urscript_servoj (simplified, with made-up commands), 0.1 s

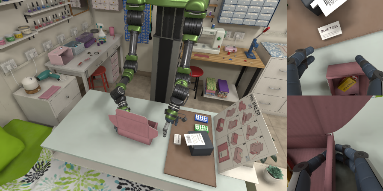R joints -14 23 71 45 -55 66, 741 2 332, 71 10 -70, 13 -99 0, 6, tips 0 -16 144, 12 7 147, -12 7 145. L joints 10 24 94 12 -80 161, 655 302 408, 1 3 -100, 98 -19 1, 94, tips 0 56 146, 12 -56 147, -12 -55 147. Torso joints 578. Base. Camera 1283 421 1156, -70 -33 -63, -43 90 2
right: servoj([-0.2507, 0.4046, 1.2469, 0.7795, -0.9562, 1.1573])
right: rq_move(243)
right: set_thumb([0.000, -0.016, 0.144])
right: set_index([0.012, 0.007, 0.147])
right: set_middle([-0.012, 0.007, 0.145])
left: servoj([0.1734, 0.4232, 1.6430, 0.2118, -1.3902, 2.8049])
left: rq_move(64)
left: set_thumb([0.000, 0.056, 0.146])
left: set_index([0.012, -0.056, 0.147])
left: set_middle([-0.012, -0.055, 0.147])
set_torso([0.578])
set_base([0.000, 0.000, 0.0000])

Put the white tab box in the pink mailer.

right: servoj([-0.2503, 0.4061, 1.2406, 0.7811, -0.9557, 1.1545])
right: rq_move(255)
right: set_thumb([0.000, -0.012, 0.142])
right: set_index([0.012, 0.000, 0.144])
right: set_middle([-0.012, 0.006, 0.145])
left: servoj([0.2652, 0.4214, 1.6339, 0.1954, -1.3744, 2.8652])
left: rq_move(63)
left: set_thumb([0.000, 0.057, 0.145])
left: set_index([0.012, -0.056, 0.146])
left: set_middle([-0.012, -0.056, 0.146])
set_base([0.000, 0.000, 0.0002])
